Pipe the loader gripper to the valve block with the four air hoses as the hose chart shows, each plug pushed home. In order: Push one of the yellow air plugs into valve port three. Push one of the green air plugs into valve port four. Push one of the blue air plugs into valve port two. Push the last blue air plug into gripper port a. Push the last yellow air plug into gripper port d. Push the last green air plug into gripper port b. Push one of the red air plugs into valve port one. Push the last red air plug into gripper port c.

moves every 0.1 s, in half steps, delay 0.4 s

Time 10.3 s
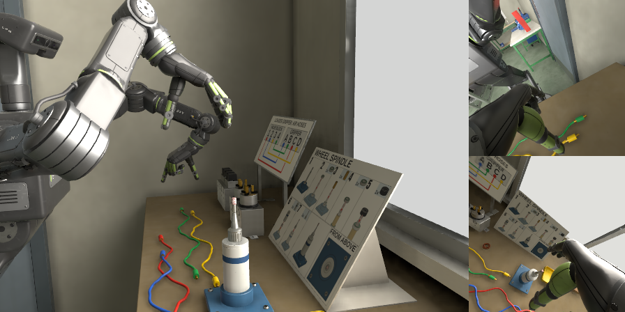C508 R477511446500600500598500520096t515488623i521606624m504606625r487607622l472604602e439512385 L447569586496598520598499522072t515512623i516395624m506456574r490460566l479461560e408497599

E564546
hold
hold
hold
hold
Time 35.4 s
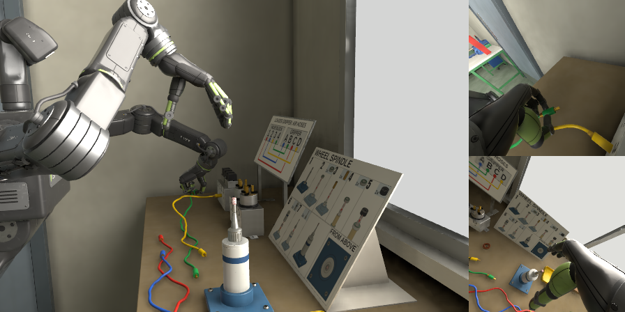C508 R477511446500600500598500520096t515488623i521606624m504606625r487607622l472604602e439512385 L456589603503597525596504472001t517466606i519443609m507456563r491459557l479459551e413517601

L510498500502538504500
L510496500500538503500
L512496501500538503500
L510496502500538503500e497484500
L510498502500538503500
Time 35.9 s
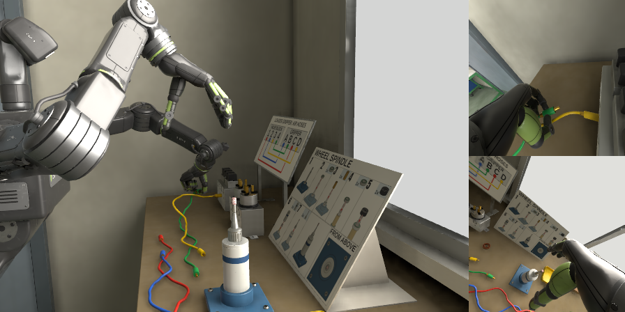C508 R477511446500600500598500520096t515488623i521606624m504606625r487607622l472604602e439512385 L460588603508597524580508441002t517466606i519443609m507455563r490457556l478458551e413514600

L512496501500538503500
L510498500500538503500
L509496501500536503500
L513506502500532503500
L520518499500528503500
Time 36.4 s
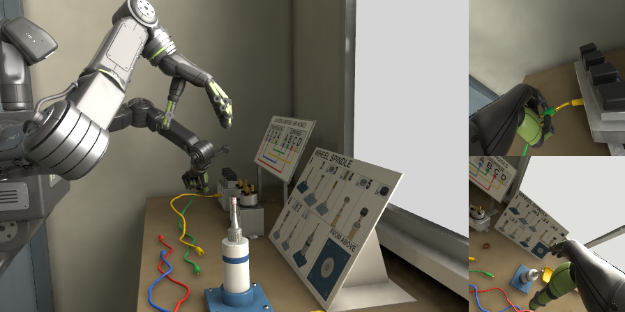C508 R477511446500600500598500520096t515488623i521606624m504606625r487607622l472604602e439512385 L464588603513597521554511416002t517466606i519443609m507455563r490457556l478458551e411511601

L523530499502520501500e508530499
L524536500e513540495
L516528502
L506512502t500491496i501511494
Lt501490495i502512493
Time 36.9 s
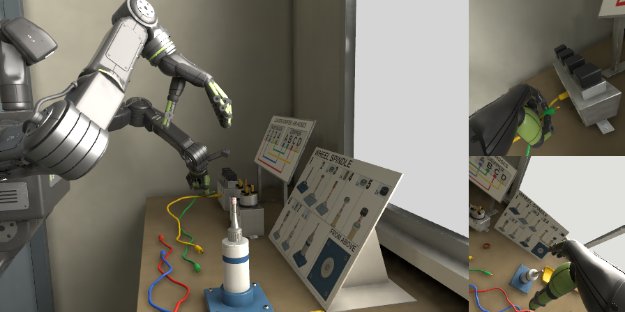C508 R477511446500600500598500520096t515488623i521606624m504606625r487607622l472604602e439512385 L469590603516597517526512404002t518466606i519443609m507455563r490457556l478458551e409510603

hold
hold
Li495510494
Lt502490496i494508495
L498498499t502493497i495507496
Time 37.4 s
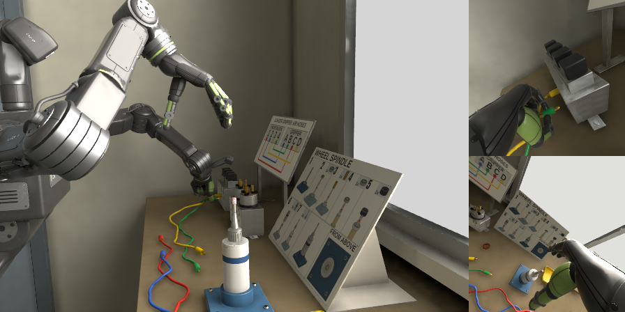C508 R477511446500600500598500520096t515488623i521606624m504606625r487607622l472604602e439512385 L472596603516597517525513404001t517466606i523443609m507455563r490457556l478458551e412516602

Lt503493497
hold
hold
hold
hold
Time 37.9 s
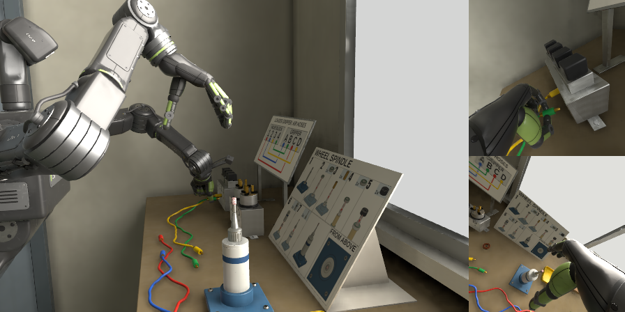C508 R478511446500600500598500520096t515488623i521606624m504606625r487607622l472604602e439512385 L472596603516597517525513404002t516466606i519443609m507455563r490457556l478458551e412516602

hold
L508496503499496502500
L515496506499492502500
L515496506
L512496504500496500500
L514496505
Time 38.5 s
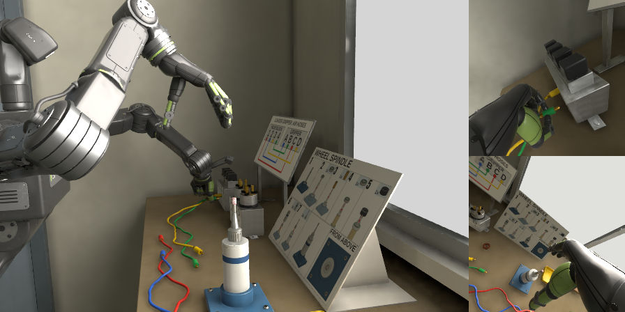C508 R477511446500600500598500520096t515488623i521606624m504606625r487607622l472604602e439512385 L472596603516597517525512404002t517466606i518443609m507455563r490457556l478458551e412516602

L514498505
L510498502t501492496
Lt502491496i502510495
Lt502490495i502511494
Lt502489494i502512493
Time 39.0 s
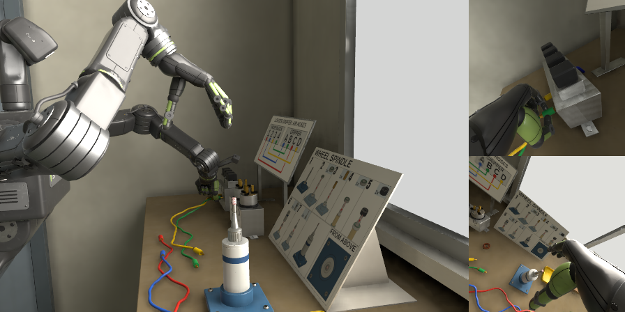C508 R477511446500600500598500520096t515488623i521606624m504606625r487607622l472604602e439512385 L476595604514598517529512405002t517466606i518443609m507455563r490457556l478458551e414517599

Lt503488494i503513492
hold
hold
hold
hold
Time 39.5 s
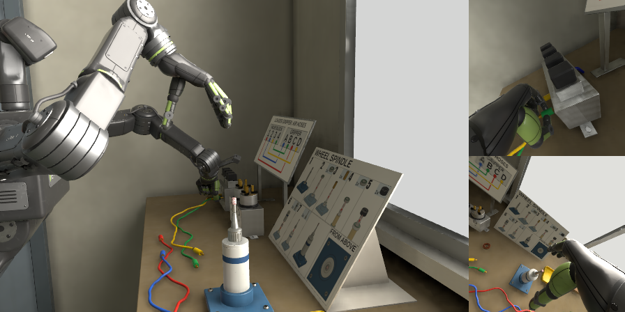C508 R477511446500600500598500520096t515488623i521606624m504606625r487607622l472604602e439512385 L476595604514598517529512405001t516465606i518443609m507455563r490457556l478458551e415517599

hold
L496496499500502497500
L484496498
L472498498500502500500
L465498495
L475496494
hold
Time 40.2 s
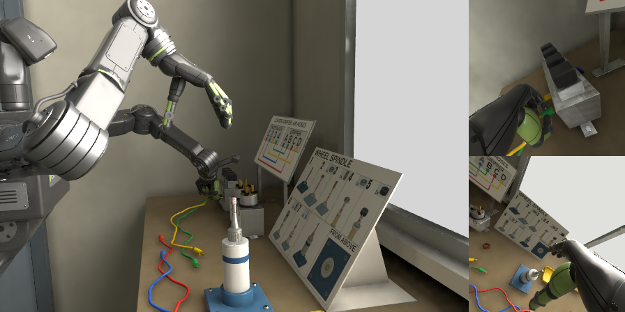C508 R478511446500600500598500520096t515488623i521606624m504606625r487607622l472604602e439512385 L476595604516597517528512405001t517465606i518443609m507455563r490457556l478458551e414517599

hold
hold
hold
hold
hold
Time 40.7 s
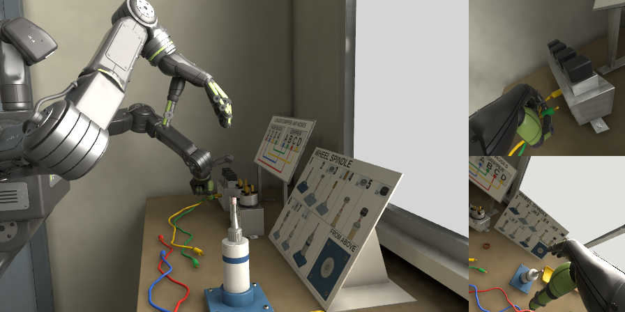C508 R477510446500600500598500520096t515488623i521606624m504606625r487607622l472604602e439512385 L471595603515597517528512405001t517465606i518443609m507455563r490457556l478458551e411516602

hold
L512496501498502506500
L525496503496504509500
L523498502
L515498503
L512496504
L512496504
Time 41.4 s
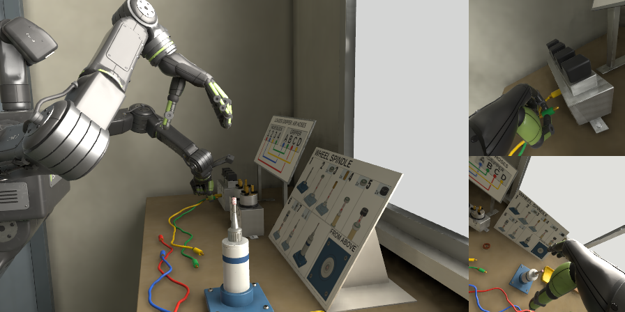C508 R477511446500600500598500520096t515488623i521606624m504606625r487607622l472604602e439512385 L472595604514598516527512405001t517465606i518443609m507455563r490457556l478458551e412516602

L508498503
hold
hold
hold
L512498504t502486493i503515490
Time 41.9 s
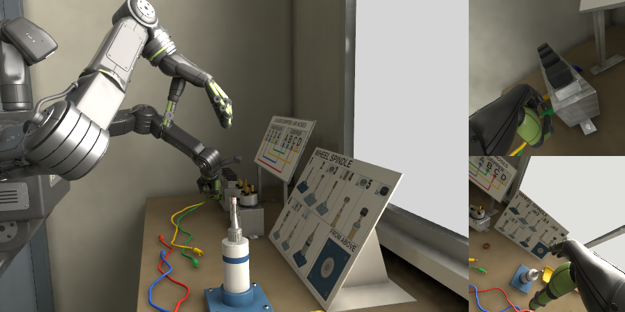C508 R477511446500600500598500520096t515488623i521606624m504606625r487607622l472604602e439512385 L477595604511598515526512404001t517465606i518443609m507455563r490457556l478458551e415517599

L521498505t503479488i505521484
L525496503t504478487i505523483
L527496504
L528496505t507478487
L527496504
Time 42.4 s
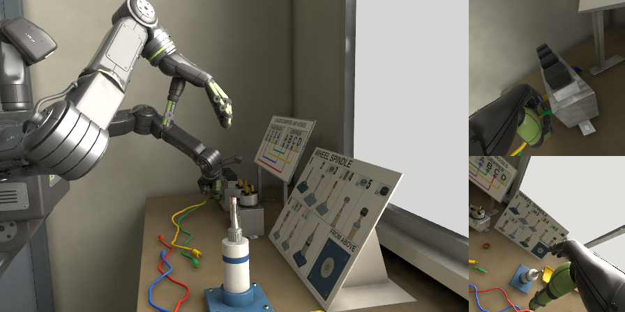C508 R477511446500600500598500520096t515488623i521606624m504606625r487607622l472604602e439512385 L478595605511598515526512404001t516465606i519443609m507455563r490457556l478458551e415517598

L525496503
L518496503500502500500
L506496499
L494496498
L495496497
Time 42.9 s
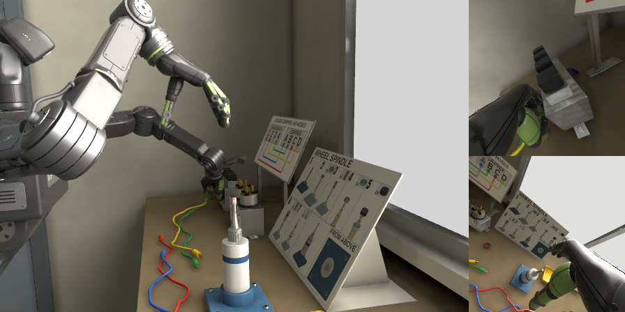C508 R477510446501600500598499520096t515488623i521606624m504606625r487607622l472604602e439512385 L480595605511598515526512404000t511464605i519444608m507455563r490457556l478458551e417518596

L498496496
hold
hold
Lt505483490i503518488
Lt502494497i501507497
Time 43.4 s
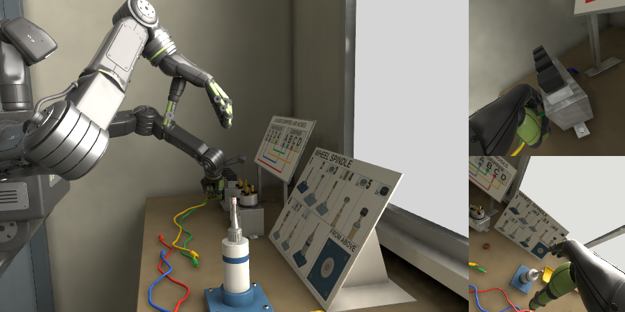C508 R478511446500600500598500520096t515488623i521606624m504606625r487607622l472604602e439512385 L480595605511598515526512404000t513464605i519444609m507455563r490457556l478458551e417518597

Lt500501500i500499500
Lt500503500i499497500
L498498499t500505500i500496499
Lt502509500i499491498m500501505r500500503l501502502
Lt503506501m500502507r500501504l500502505
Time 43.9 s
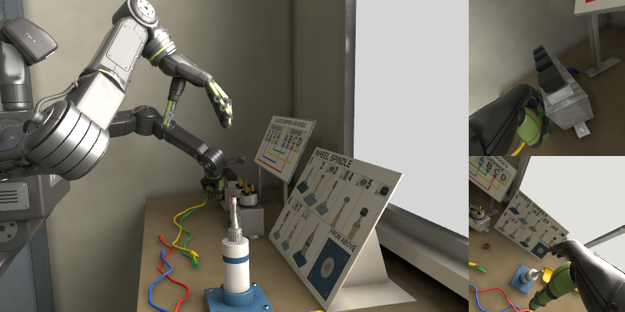C508 R477511446500600500598500520096t515488623i521606624m504606625r487607622l472604602e439512385 L480595605511598515526512404001t513465606i519443609m507455563r490457556l478458551e417517597

Lt504502501i499495499m500501509r500502507l500501504
L496494502i499497500r500501504l500501503
L493476503m500499504r500499503
L487454498500498500500r500500502l500500502
L468452483500488497500i500501501m500500502r500500502l500500502
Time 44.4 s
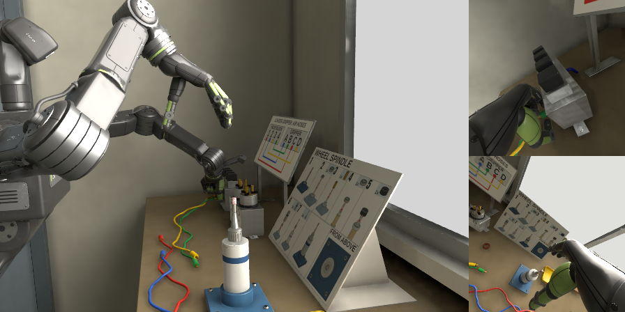C508 R477511446500600500598500520096t515488623i521606624m504606625r487607622l472604602e439512385 L480595604511598515525512404013t515474606i518434607m507457568r490458559l478460554e417517597

L453462462497476493500
L457480436496468492500i500501500r500500502l501500502
L467494415497466493500r500501501
L472502404497466493500r500501501e535502461
L474504401497464493500r500501501l500500501e541492448
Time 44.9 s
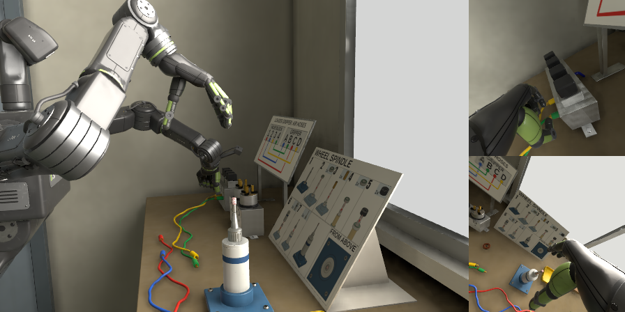C508 R477511446500600500598500520096t515488623i521606624m504606625r487607622l472604602e439512385 L475587602512598515531511406013t517472607i517433608m507456574r490459564l478461557e414513599

L474502401497464493500t500501500e537488448
L472502404496466492500e536488445
L472504404496464492500e532494447
L475502404496464492500e530500448
L473504403496466492500e529494442
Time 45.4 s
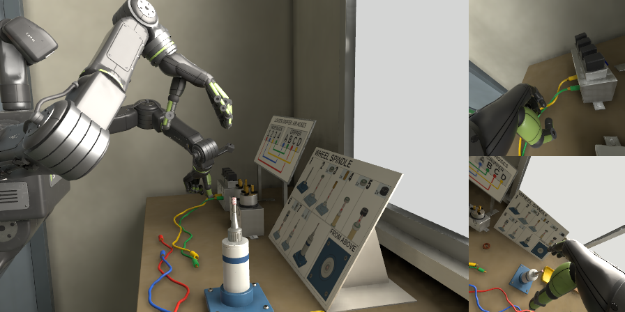C508 R478511446500600500598500520096t515488623i521606624m504606625r487607622l472604602e439512385 L468586579514597517560506420012t517472607i517433608m507457574r490460566l479461559e420512592

L474502406496466492500e526492442
L474500406496466492500e524506448
L474502406496466492500e522516452
L473504407496466492500e519514452
L474502408496466492500
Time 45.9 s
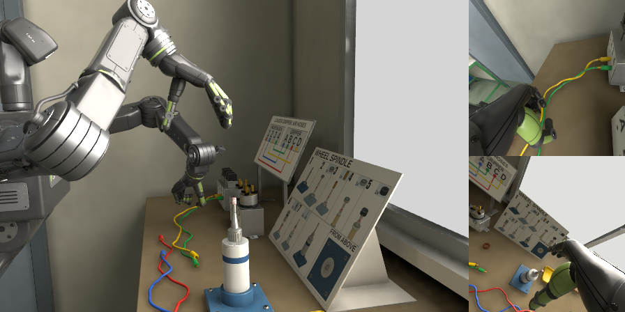C508 R478511446500600500598500520096t515488623i521606624m504606625r487607622l472604602e439512385 L461587553516597520582498443013t517473607i517433608m507457574r490460566l478461560e428509578

L475500407497466490500
L474502406497466490500
L474502406496466492500e512522452
L473504410496466492500e511526454
L477516418496466492500e508542464
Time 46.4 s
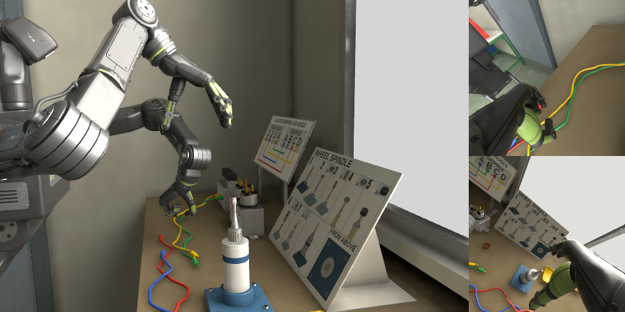C508 R478511446500600500598500520096t515488623i521606624m504606625r487607622l472604602e439512385 L455587527517596523595490472013t517473607i517433608m507457574r490460566l478461560e433511565

L479530429496468492500e507558473
L484540450497472493500e502562484
L491538471497480493500e501552488
L495522487498490496500e498530499
hold
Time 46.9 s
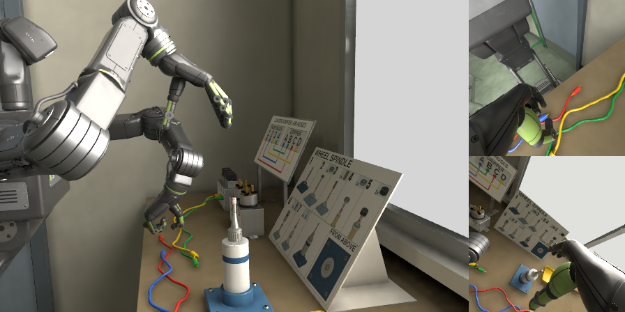C508 R477511446500600500598500520096t515488623i521606624m504606625r487607622l472604602e439512385 L449590503516595526598482504013t517473607i517433608m507457574r490460566l478461560e436518553

hold
hold
hold
hold
L499500504
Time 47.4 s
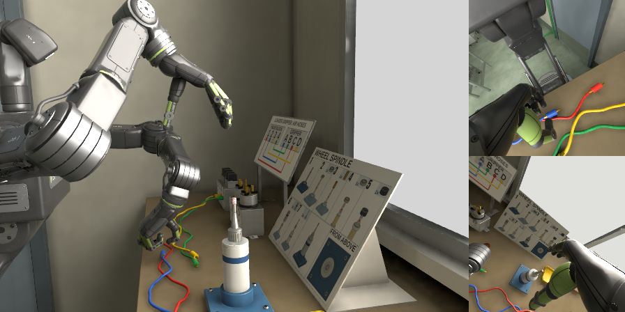C508 R477511446500600500598500520096t515488623i521606624m504606625r487607622l472604602e439512385 L447597497516595527596479516013t517473607i517433608m507457574r490460566l478461560e437528550

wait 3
L499506502
L502514501e498524496
L500522500e496540495
L499524502e495542497
L499522502e496536495
